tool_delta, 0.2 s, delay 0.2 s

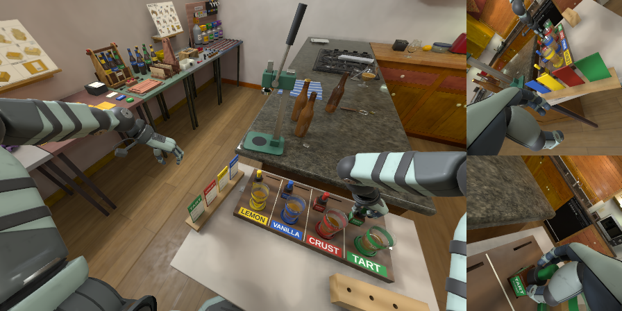R 441 553 270, 0 100 0, 99 0 -16, 33, tips 12 17 104, 20 62 105, 5 62 105, -9 35 48. L -224 452 414, 0 100 -1, -99 0 -13, 37, tips 13 -15 104, 20 -64 105, 5 -64 105, -9 -34 55. Base. Camera 640, 0 71 70, 100 0 0

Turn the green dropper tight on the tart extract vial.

R500501500500500434504t501497500i500503500m501502500r500499506 L500500500500500500501t500500500i500500500m500501500r500500500 B500500500
